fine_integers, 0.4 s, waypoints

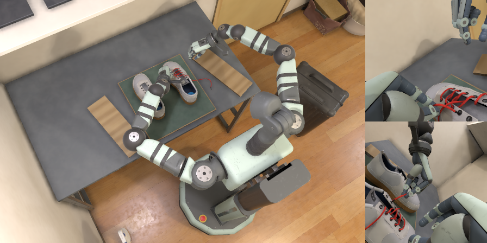R 597 -90 934, 4 30 -95, 26 92 30, 8, tips 13 24 104, 13 54 105, 6 36 62, -8 34 56. L 585 38 890, 0 -45 -89, -97 20 -10, 0, tips 13 -36 104, 14 -44 106, 5 -37 56, -8 -35 50. Base. Camera -35 455 2260, 26 -23 -94, -52 -85 6
59724,-9047,93419,-4200,-30732,-4866,810,1292,2440,10402,1282,5385,10502,588,3634,6218,-828,3379,5577,58540,3761,89019,17479,-21955,5224,0,1301,-3582,10447,1399,-4408,10574,523,-3671,5569,-833,-3482,4986,0,0,0

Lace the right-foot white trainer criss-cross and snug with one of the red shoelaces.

59719,-9032,93423,-4199,-30732,-4864,781,1283,2482,10398,1277,5405,10502,585,3635,6186,-827,3377,5519,58850,4358,87917,16765,-24842,5519,52,1297,-4292,10207,1472,-3745,10288,521,-3672,5558,-830,-3462,5004,0,9,1
